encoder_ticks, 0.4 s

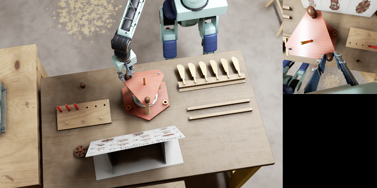R joints 67 42 36 75 -25 70 -54, 438 -417 187, 0 0 -100, 42 -91 0, 34. Torso joints 394. Base. Camera 1282 -407 1747, -43 3 -90, 15 99 -4
2813,2529,2459,2906,1763,2845,1429,34,394,0,0,2048

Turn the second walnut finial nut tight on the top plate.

2868,2563,2567,2906,1681,2870,923,34,394,0,0,2048
